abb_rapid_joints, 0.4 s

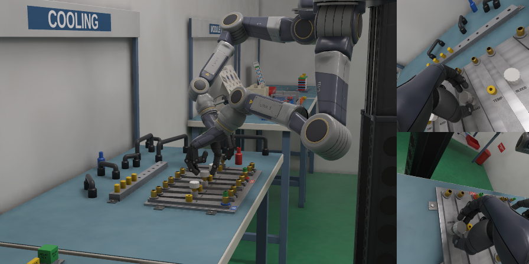R joints 33 88 -133 84 -38 51 66, 368 -130 58, 1 0 -100, -64 77 -1, 31, tips 15 24 124, 24 70 125, 6 70 125, -10 41 66, -21 39 60. L joints 65 30 -109 109 3 -70 45, 420 91 61, 0 -1 -100, -99 15 0, 31, tips 15 -24 125, 24 -70 125, 6 -70 125, -10 -41 66, -22 -39 59. Torso joints 669. Base. Camera 379 1584 440, 4 -98 -18, -100 -4 0
T_ROB_R: MoveAbsJ [33.4,88.1,-133.2,83.9,-37.7,50.7,66.1], vmax, fine, tool0;
T_ROB_R: g_MoveTo 31.0;
T_ROB_R: Set_thumb [15.1,23.8,124.4];
T_ROB_R: Set_index [24.0,69.9,125.1];
T_ROB_R: Set_middle [6.1,69.6,125.3];
T_ROB_R: Set_ring [-9.9,40.7,65.9];
T_ROB_R: Set_little [-21.3,38.6,59.9];
T_ROB_L: MoveAbsJ [65.2,29.7,-109.0,109.0,3.2,-69.9,45.1], vmax, fine, tool0;
T_ROB_L: g_MoveTo 31.0;
T_ROB_L: Set_thumb [15.3,-23.9,124.5];
T_ROB_L: Set_index [23.9,-70.0,125.5];
T_ROB_L: Set_middle [6.4,-69.6,124.9];
T_ROB_L: Set_ring [-9.7,-40.6,65.9];
T_ROB_L: Set_little [-21.5,-39.4,59.4];
Set_torso [668.9];
Set_base [0.0,0.0,0.0];

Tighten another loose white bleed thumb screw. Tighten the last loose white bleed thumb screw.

T_ROB_R: MoveAbsJ [28.1,86.2,-130.8,78.6,-43.2,62.3,57.1], vmax, fine, tool0;
T_ROB_R: g_MoveTo 30.8;
T_ROB_R: Set_thumb [14.9,24.2,124.4];
T_ROB_R: Set_index [24.0,69.9,125.0];
T_ROB_R: Set_little [-21.1,38.6,60.0];
T_ROB_L: MoveAbsJ [60.0,17.7,-102.8,106.6,-13.5,-81.7,56.5], vmax, fine, tool0;
T_ROB_L: g_MoveTo 31.4;
T_ROB_L: Set_thumb [15.2,-24.0,124.5];
T_ROB_L: Set_index [23.9,-70.1,125.5];
T_ROB_L: Set_middle [6.4,-69.7,124.9];
T_ROB_L: Set_ring [-9.7,-40.6,66.0];
T_ROB_L: Set_little [-21.2,-39.4,58.8];
Set_torso [670.5];
Set_base [0.1,0.0,0.0];
